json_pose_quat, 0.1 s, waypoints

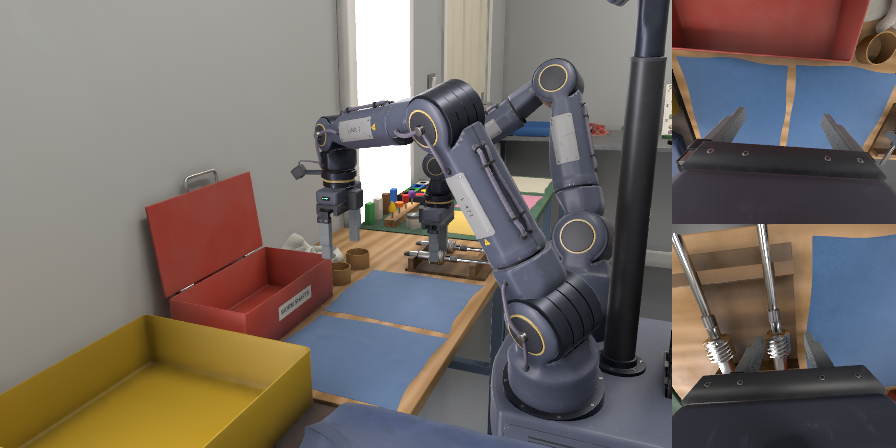R 403 -287 52, -1 0 -100, -1 100 0, 57. L 494 52 169, 0 0 -100, 0 -100 0, 110. Camera -61 1112 560, 45 -85 -28, -89 -46 -4
{"right": {"position": [0.403, -0.287, 0.052], "rotation": [0.003, 0.006, -1.000, 0.001], "gripper": 0.057}, "left": {"position": [0.494, 0.052, 0.169], "rotation": [0.001, -1.000, 0.000, 0.001], "gripper": 0.110}}

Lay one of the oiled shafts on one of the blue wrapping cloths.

{"right": {"position": [0.403, -0.287, 0.039], "rotation": [0.001, -0.002, -1.000, -0.002]}}
